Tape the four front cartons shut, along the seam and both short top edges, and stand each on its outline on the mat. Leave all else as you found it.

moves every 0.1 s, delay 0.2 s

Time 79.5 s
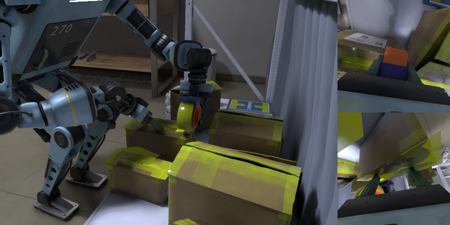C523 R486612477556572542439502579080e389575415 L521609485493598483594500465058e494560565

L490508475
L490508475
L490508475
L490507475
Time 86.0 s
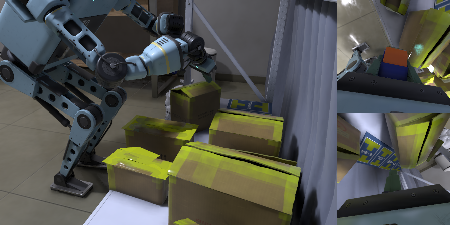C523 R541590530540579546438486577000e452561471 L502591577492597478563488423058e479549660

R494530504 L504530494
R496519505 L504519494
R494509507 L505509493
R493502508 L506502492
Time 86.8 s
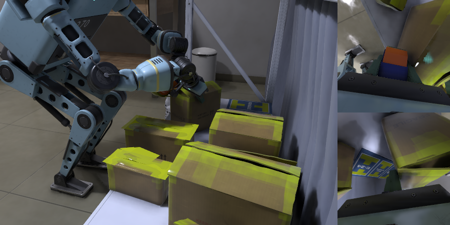C523 R536611534541579546438487578000e445568475 L506612570491597479563489423058e478557651

hold
R486500497501506501500 L499499491499508499500
R475500486501513501500 L496499486499515499500
R469501482501515501500 L494499483499518500500
R470500483501515500500 L494499483499518500500
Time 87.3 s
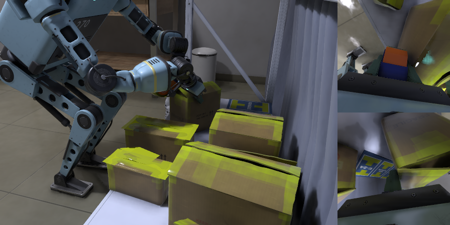C523 R533611531544579542444487582000e442569474 L506612569490598480556489418058e478557651

R469501484502516500500 L494499481498518500500
R469501484502516501500 L494499480498518500500
R469501485501516501500 L495499479498519500500
R468501486501517500500 L496499478498519500500
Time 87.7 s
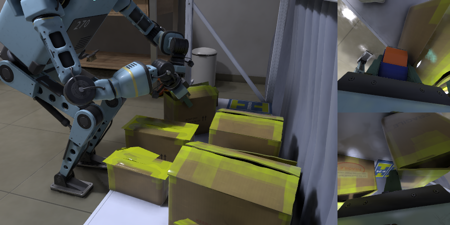C523 R520611520553579531465487593000e426576468 L503612564486598484533489406058e482558645

R467501487501517500500 L496499477498519501500
R467501487502518501500 L495499477498519501500
R468501488502518500500 L496499477498517501500
R470501489501517500500 L496499479498515501500
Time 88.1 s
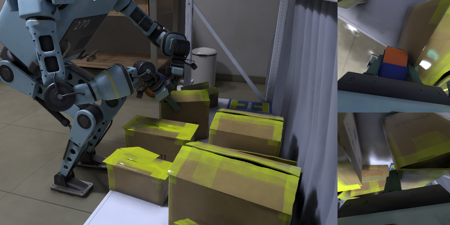C523 R507611511559579515491488599000e409581468 L502612558481598488506489401058e486558638

R482501494501511501500e481502506 L496499485498509501500
R494500500 L497498493
R500496498501499500500 L497492502498499501500
R501490493 L497483507499498501500
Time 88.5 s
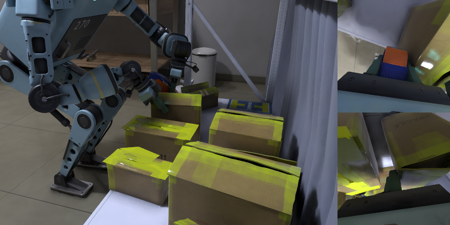C523 R497611506561579504511487598000e395582471 L501612552480598491489489401058e489558631

R501480491500499500500 L499468507
R500473495499498501540 L504458503
R498472503498497502540 L517462494502499500500
R496475512497497503540 L530471487504499500500
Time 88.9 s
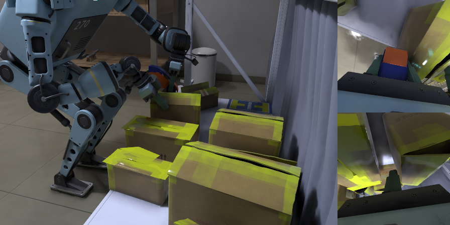C523 R497605503561579506509486599000e396582468 L501602554480597490491488401058e490556634

R494480523496495504540 L538476482505500499500
R493486531494493505540 L542479481505500499500
R491490536492493506540 L542480480505500499500e524470465
R490495537492493507538 L540481480505500498500e522467466
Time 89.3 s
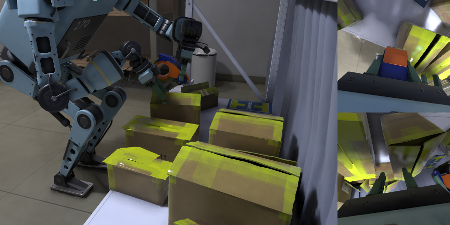C523 R494595510557582505503492600054e403582471 L514590548481598496491494401058e498549625

R491505527496495505500 L527489481
R493516515499498502500e497502503 L512499482501500500500
R494520510 L505503482
R495520507 L504502482
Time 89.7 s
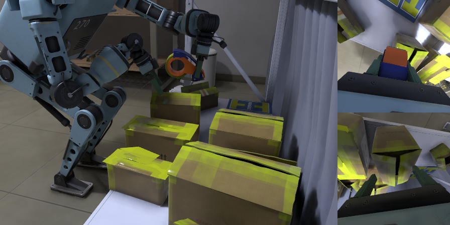C523 R491595523550587502495500600099e410582480 L529584540483598501491500400058e506538610

R497517504 L505501483
R499513501 L505502482
R500508500 L505503482
L505502482
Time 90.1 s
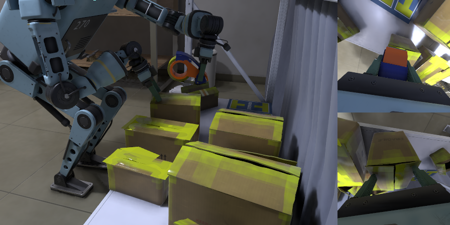C523 R489603526550587502495500600099e407583480 L531585532482598501491500400058e507537601

L505502482
L504502483
L503501490
L501499497500500500500
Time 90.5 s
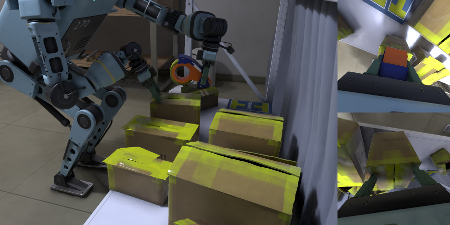C523 R489603526550586502495500600099e406583480 L533587524482598501491500400058e506535592

hold
hold
L500511500500502501500
L500522498500503501500
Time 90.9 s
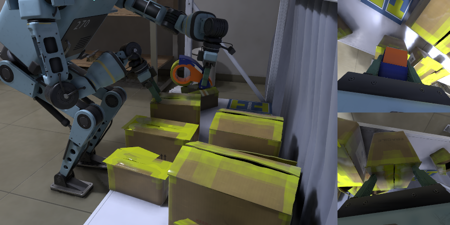C523 R489603526550586502495500600099e406583480 L533587522483599501491500400058e506534589

L500525498500503500500
L500522498500503500500
L500519499
L500515500
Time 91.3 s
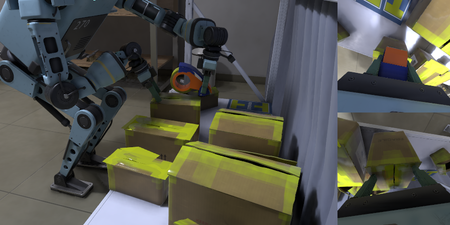C523 R489603526550586502495500600099e406583480 L533596521483598502487500401058e504537587

L500508500
hold
hold
L497506501
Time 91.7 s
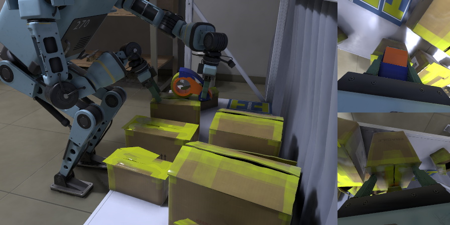C523 R489603526550586502495500600099e406583480 L534600521484599502486500401058e502538585

hold
R500506500
hold
hold
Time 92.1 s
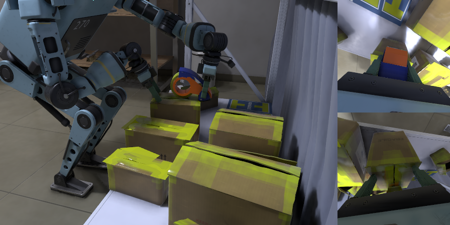C523 R489603526551586502495500600099e406583480 L533599521483599502486500401058e502538585

R499503498501500501460
R496492492501500500460
R492481484501498499460 L498507501
R492482471501490497460 L498507501
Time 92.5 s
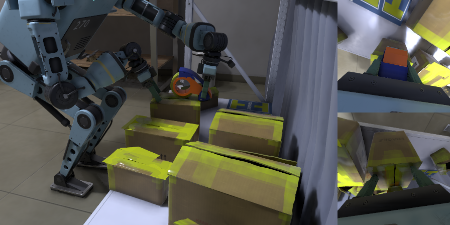C523 R489602525550586502495500600083e406583480 L534600521483599502486500401058e503538585

R493491462501481497469
R496493460501476497500e487479433
R499490462502475497500e493473434
R503486465502474497500
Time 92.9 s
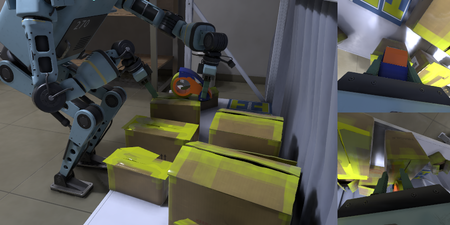C523 R485596512552584514475500597031e401581465 L534600521483599502486500401058e502538585

R506485469502473498540 L496507501
R514489483504472498540 L485507502
R521495496506472498540 L473507504
R523497501507472498532 L467507504
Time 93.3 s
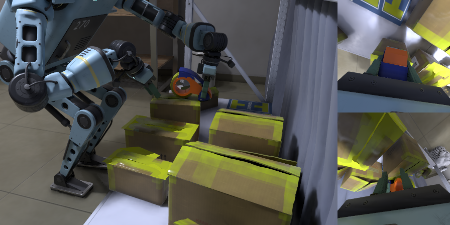C523 R487590498545582536438500578041e400567439 L533599521483599502486500401058e503538585

R523497502508471497500 L465508505e496514519
R522497502508471497500 L465508505e496512517
R522497501508471497500 L466508504
R521497501507471497500 L465508504
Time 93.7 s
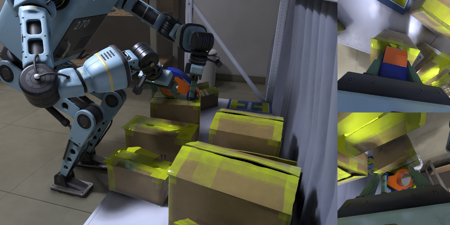C523 R497589499526575561410496544080e412561433 L520599523484599502486500401058e502543593

R521498500507471497500 L465508504500500502500
R521498499507471497500 L465508505
R519500501507473497500 L467508504
R513511514504483498500 L475508503
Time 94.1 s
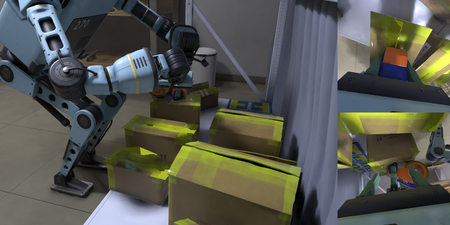C523 R506588498498566575400497500080e430558438 L506599525484599502486500401058e500548598

R508523528 L482508503
R505528533 L486508502
R504525530 L487508502
R503520525 L487508502
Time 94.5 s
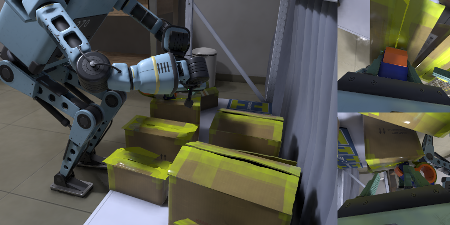C523 R512593507484562577402500479080e445556449 L498599526483599502486500401058e498551601

R502515519 L487508502
R501513510 L487508502
R501513502 L486508502
R500509499 L481508503
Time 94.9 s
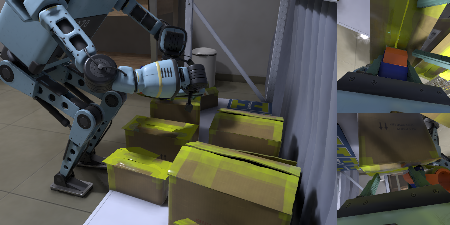C523 R513601517484562577402500480080e447559457 L493599527483599502486500401058e497552602

L476508504500500503500
L480508503501500511500
L488508502503500518500
L493507501503500520500
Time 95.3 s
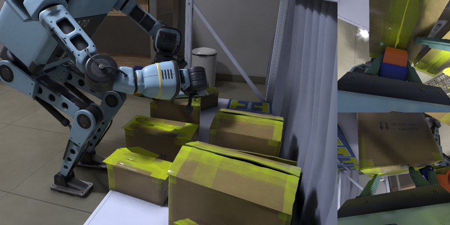C523 R513602517484562577402500480080e448559458 L486599528480598502486500401058e495554603

R499507499498500500500 L493506501502499518500
L492503502502500514500e499502497
L492499503501499511500e503498501
L494492508501491502500e506495516
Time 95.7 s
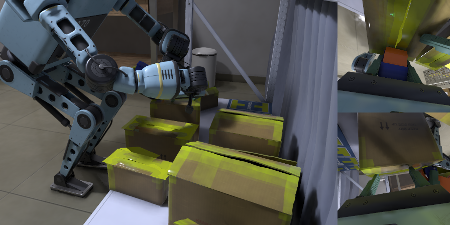C523 R513602517484562577402500480080e448559458 L484599528457590505487500401058e494555600

L498484513501481492500e506496530
L500485516501475488500
L500492518503471490500
L500496517503471492500
